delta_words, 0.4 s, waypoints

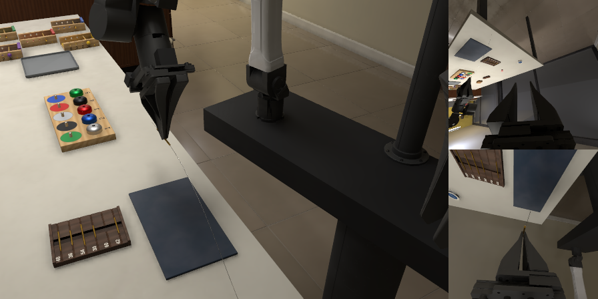R -105 364 606, 23 75 -62, 87 12 47, 2. L 170 226 237, -76 65 2, -8 -6 -100, 26. Camera 545, 0 55 84, 100 0 0

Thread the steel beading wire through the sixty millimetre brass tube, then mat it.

R left 11 down 80 away 25 tipaway 2 cw 2 tipright 4 close 2 L right 0
